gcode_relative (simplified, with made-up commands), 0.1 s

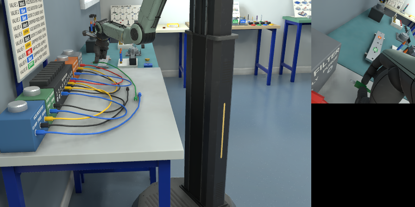R 222 -648 900, 21 -2 -98, -40 -91 -7, 0, tips 23 42 129, 24 68 131, 8 54 75, -14 52 67. Base. Camera 783 1239 1357, -42 -84 -35, -89 45 -1

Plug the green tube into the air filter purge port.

G91 G1 X11.0 Y-6.1 Z-0.2 A0.0 B0.0 C0.5 S0.5
